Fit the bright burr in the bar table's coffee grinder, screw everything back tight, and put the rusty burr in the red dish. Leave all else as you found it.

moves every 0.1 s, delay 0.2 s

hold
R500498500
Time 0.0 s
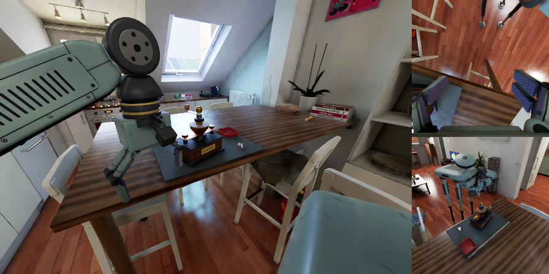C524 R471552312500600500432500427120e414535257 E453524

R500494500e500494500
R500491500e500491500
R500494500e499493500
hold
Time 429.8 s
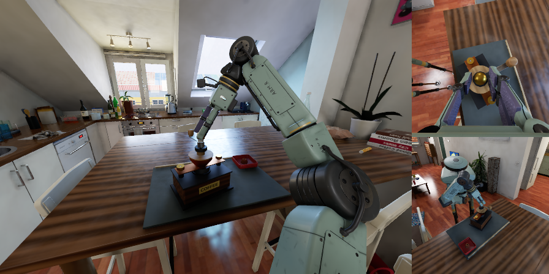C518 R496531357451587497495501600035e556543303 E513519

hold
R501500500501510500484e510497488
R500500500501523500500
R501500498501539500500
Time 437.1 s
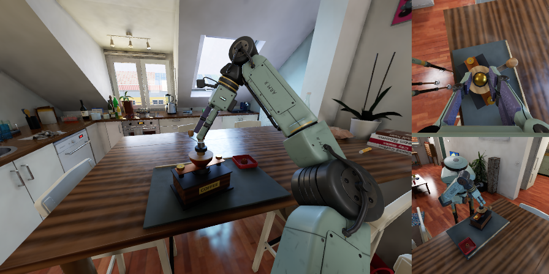C518 R496531356451587500499500600032e556542301 E513519

R500501499500558499500e515493473
R500501499500559500492e505494487
R499501499500559500500e495487492
R499501499500557500500e485484501
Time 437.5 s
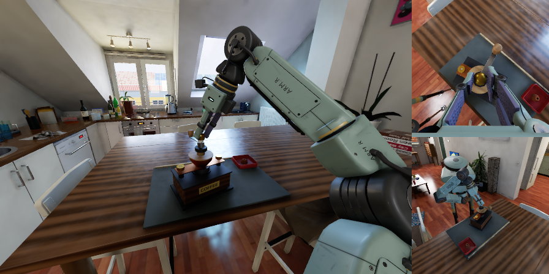C518 R496531356462588530561500579026e564538288 E513519

R499501499500544500500e482490511
R499501500500530500510e485498517
R500501500500506500500
R500501500500484500500e506518512
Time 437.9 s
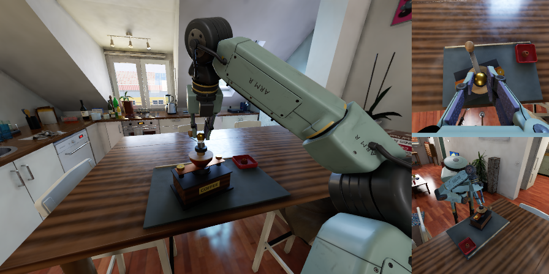C518 R496531356494587548599500512026e560532288 E513519

R501500500500463500500
R501500500500449500500
R502500501500443500500e506528518
R501500502500441500500e499515513
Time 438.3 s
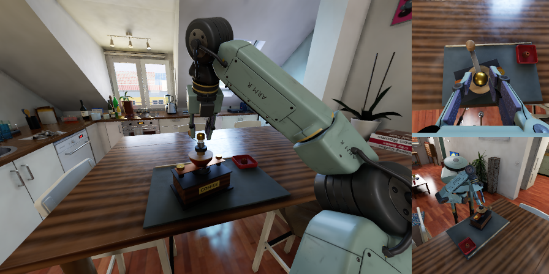C518 R495531356486587546596500529036e561539294 E513519

R501500502500441500500e491503512
R500500501500444500500e482497517
R500499501500456500500e482489510
R499500501501471500500e488482498
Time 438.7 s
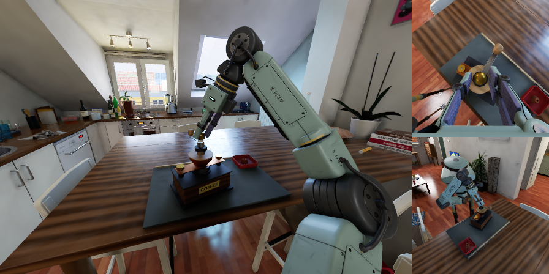C518 R496531356456587519540500591036e561547301 E513519

R500500500501485499500e494485494
hold
hold
hold
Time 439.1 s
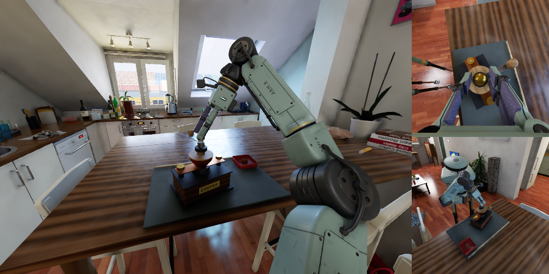C518 R496531357451587497494500600036e555542302 E513519

R501500499500510501483
R501500499500522501500
R501500499500538500500
R500500498500551500500e522489463
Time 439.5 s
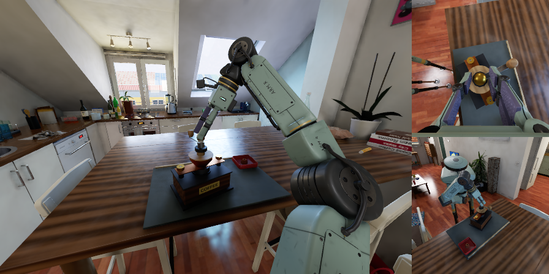C518 R496531357451587499498500600035e557542301 E513519

R499500499500558500500e514492473
R499500500499558500500e503493488
R498500500500558500500e493486493
R498500500500556500500e485483500
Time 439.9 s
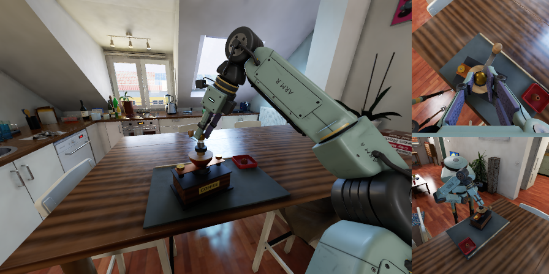C518 R496531356462587530562500578025e565538288 E513519

R499500501500545500500e482489511
R499499501500529500511e485498517
R500499501500506500500
R501499501500484500500
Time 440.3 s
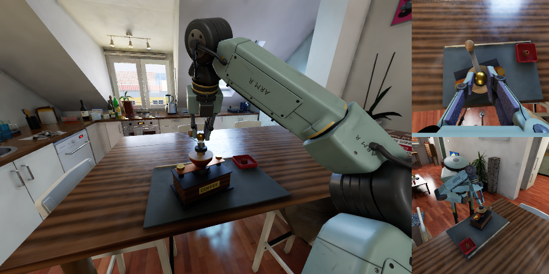C518 R495531356494588548599500512025e560533288 E513519

R501500500500463500500e513531517
R501501501500448500500
R502501502500442500500e506530518
R501501501500441500500e500515511
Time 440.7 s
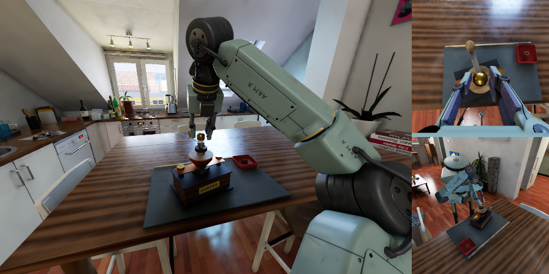C518 R496531356486587546596500529036e561539294 E513519

R501500501500441500500e492503511
R500500501500443500500e482497517
R500500502500456500500e482490510
R499500501501471500483e488482497
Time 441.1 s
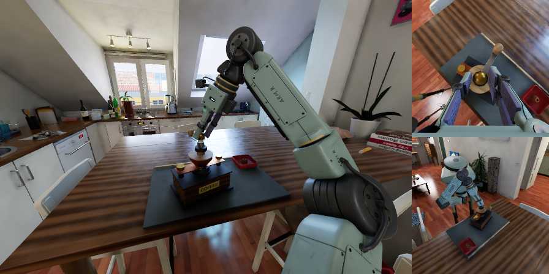C518 R496531356456587519540500591036e561547301 E513519

R500499499501495500500e502484485
R501499499500517500500
R501500499500537500500
R500501499500551499500e523489463
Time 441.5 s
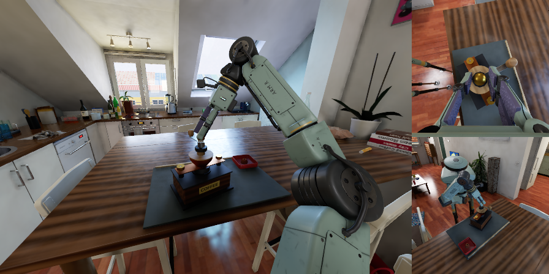C518 R496531357451587500499500600031e557542301 E513519

R500501499500557499500e515492474
R499501499500559500500e505494487
R499501499500560500500e494487492
R499501500500558500500e484483500
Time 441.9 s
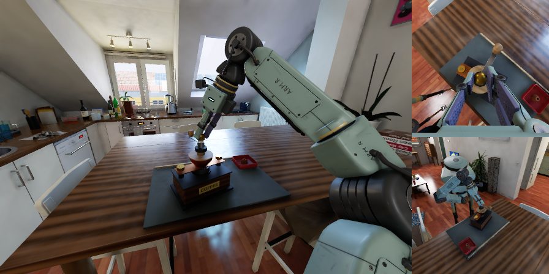C518 R496531356462588529561500579025e564538289 E513519

R499501500500545500500e482489510
R499501500500529500511e485498516
R500501500500506500500
R501501500500484500500e507518512
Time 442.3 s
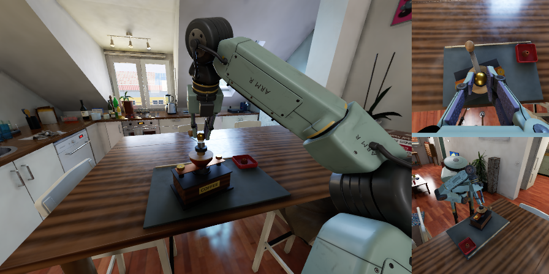C518 R496531356494587548599500512025e560533288 E513519

R501500501500463500500
R501500501500449500500
R501500502500443500500e506528518
R501500501500442500500e500515512
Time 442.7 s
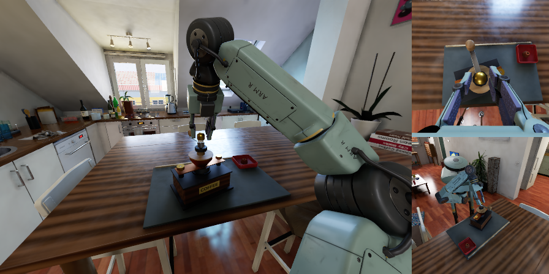C518 R496531356486588546596500529036e561539294 E513519

R501500501500441500500e491506514
R500500502500443500500e481499517
R499500502501455500500e482489509
R499500500501470500500e488481497
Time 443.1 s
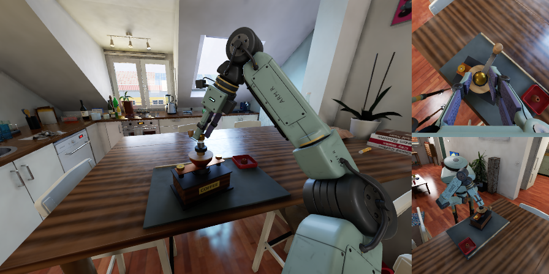C518 R496531356456588520541501591036e561547301 E513519

R501499499501485500500
Re498493497
hold
hold
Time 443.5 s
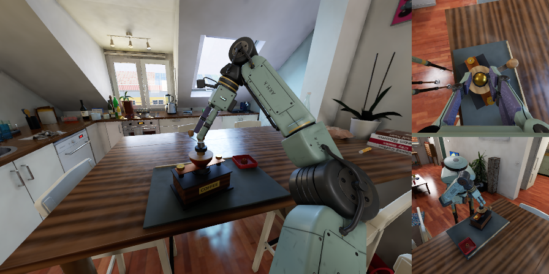C518 R496531357451587497494500600036e555542303 E513519

R500500499500510500483
R499500499500522499500
R500499498500538499500
R500500498500551500500e522488464
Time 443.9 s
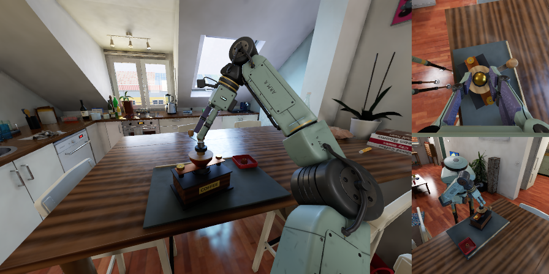C518 R496531357451587499498500600035e556541301 E513519

R500500498500558500500e516493474
R499500499500558500500e504494488
R499500499500559500500e494487493
R499500499500556500500e484483501
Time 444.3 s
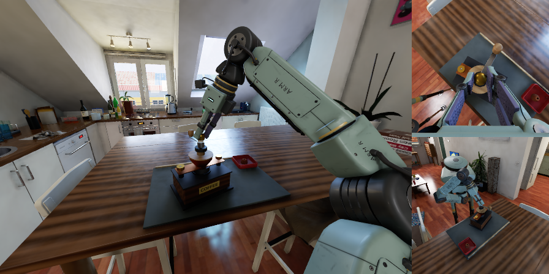C518 R496531356462588530562500579025e564538288 E513519

R499500499500544500500e482489511
R499500499500529500511e485498516
R499500499500505500500
R500500500500483500500e506518512
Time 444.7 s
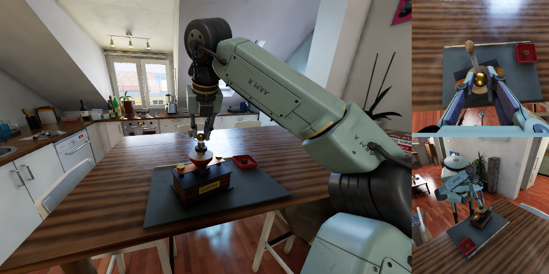C518 R495531356495588548599500512025e560533288 E513519

R501500500500463500500
R502500501499449500500
R502500502499442500500e506528518
R501500502499442500500e499515513
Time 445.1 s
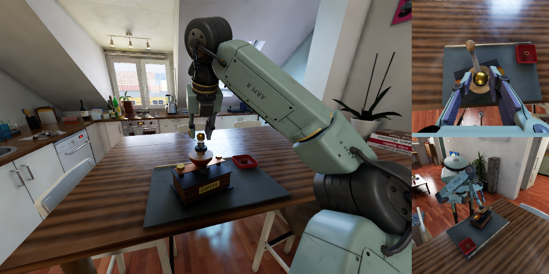C518 R495531356487588547596499528036e561539294 E513519

R500500501500442500500e492504512
R500500501500444500500e483498515
R500500502500456501500e483489508
R499500501500471500483e488481496
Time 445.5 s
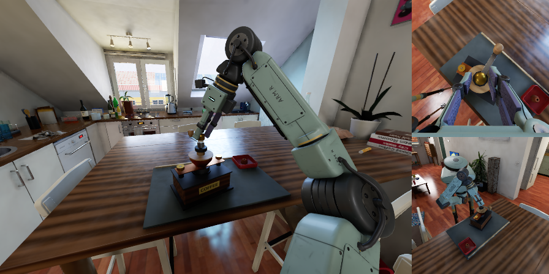C518 R496531356456588519541500591036e561547301 E513519

R500500499501494500500e502483485
R501499499501516500500
R501500499500537500500
R500500499500551499500e522490464
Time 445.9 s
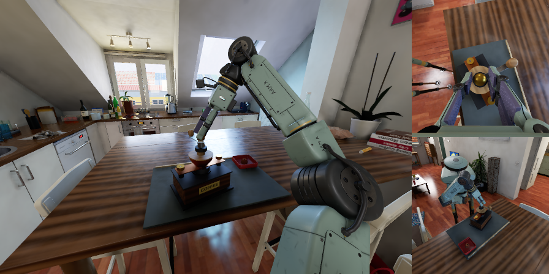C518 R496531356452587499499500600030e556541301 E513519

R500500498500559499500e515493473
R500500498500559499500e505494487
R499500498500559500500e494490497
R499500499500558500500e485485503
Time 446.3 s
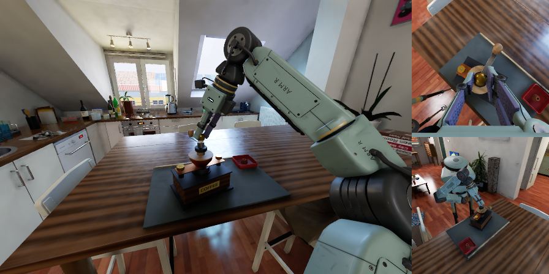C518 R496531356462588530562500579025e564538288 E513519

R499500499500544500500e482489509
R499500499500530500510e485496514
R499500499500506500500
R500500499500484500500e506517512
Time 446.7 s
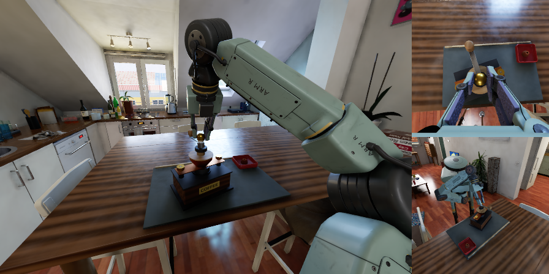C518 R495531356494588548599500512025e560533289 E513519

R502500500500463500500
R502500501500449500500
R501500502500443500500e506528517
R500500502500442500500e499514513
